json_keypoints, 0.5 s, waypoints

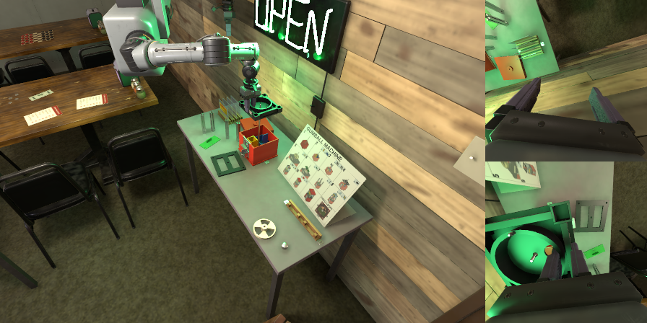R 490 -138 1059, -1 -1 -100, -89 -45 1, 22. L 395 506 1212, 0 0 -100, 0 100 0, 94. Base. Camera 398 -1336 1854, 3 72 -70, 100 -5 0
{"right": {"points": [491.0, -137.0, 1179.2, 508.8, -128.2, 1059.0, 471.6, -147.1, 1059.4]}, "left": {"points": [395.0, 506.0, 1331.8, 395.0, 563.0, 1211.8, 395.0, 449.0, 1211.7]}, "base": [0.0, 0.0, 0.000]}

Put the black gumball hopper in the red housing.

{"right": {"points": [490.6, -137.3, 1168.0, 499.5, -133.0, 1048.0, 481.6, -142.1, 1048.0]}, "left": {"points": [395.3, 505.7, 1331.7, 395.3, 562.8, 1211.8, 395.3, 448.8, 1211.7]}, "base": [-0.1, 0.0, 0.000]}
